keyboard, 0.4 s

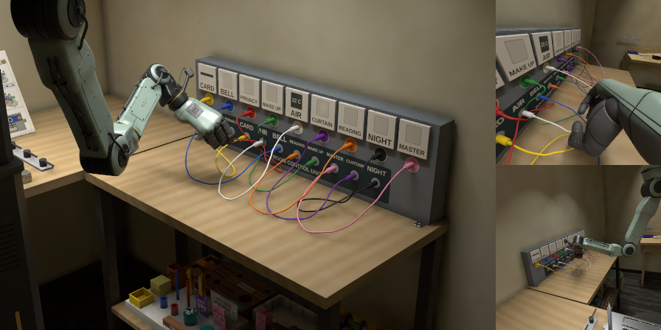R -76 707 1821, 37 86 35, 70 0 -72, 8, tips 22 37 128, 24 76 130, 8 52 89, -13 48 80. Camera 1620, 0 39 92, 100 0 0

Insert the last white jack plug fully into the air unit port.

> d31 f15 w32 x2 thumb -1 -3 3 index -1 2 3 middle 0 0 1 ring 0 0 1
